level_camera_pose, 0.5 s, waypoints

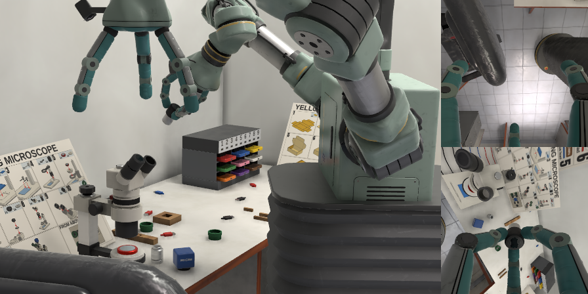R -94 239 1519, -53 78 34, -12 -46 88, 24, tips 0 -20 146, 18 9 146, -17 8 145. L -106 132 929, 1 100 0, 0 0 100, 142, tips 0 82 147, 71 -41 147, -71 -41 147. Base. Camera 638, 0 21 98, 100 -2 0
R477560630447578534488454588024t500500500i500500500m500500500 L473533482501600500500500600142t500500500i500500500m500500500 B500500500

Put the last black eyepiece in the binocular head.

R475570610437566540496445584009t500508497i490494495m510493495
